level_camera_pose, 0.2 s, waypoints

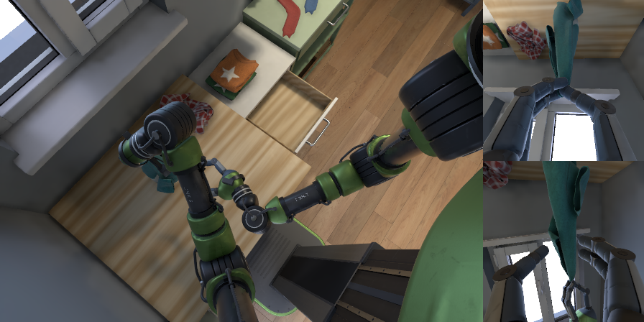R -114 879 218, -92 21 33, -34 0 -94, 45, tips 0 -32 146, 12 30 147, -12 30 147. L -239 711 248, -33 88 34, -71 1 -70, 0, tips 0 2 140, 12 -2 143, -12 -9 145. Base. Camera 1918, 3 96 28, 100 -3 0
R472720304408521533466500406045t500500500i500500500m500500500 L440678312467588534429501430000t500500500i500500500m500500500 B500500500

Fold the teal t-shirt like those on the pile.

R472716305408521533466500406045 L439668312462583540429502430000t500487493i500510495m500516493
